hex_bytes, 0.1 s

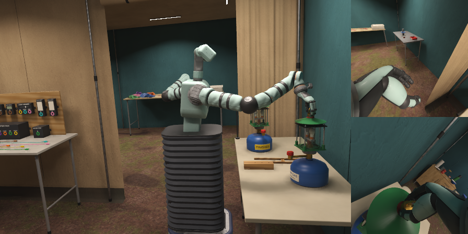R 661 280 1338, 11 99 1, 5 1 -100, 18, tips 13 24 104, 18 55 105, 3 55 105. L 215 251 2425, 60 74 -30, -24 -19 -95, 30, tips 13 -18 104, 18 -61 105, 3 -60 105. Base. Camera 638, -1 18 98, 100 7 0

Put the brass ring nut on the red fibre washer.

8058057EC8017607E5F3E80278482980684C81B7FD82B8118008008008008008009FF800800800800800800800800800800800800
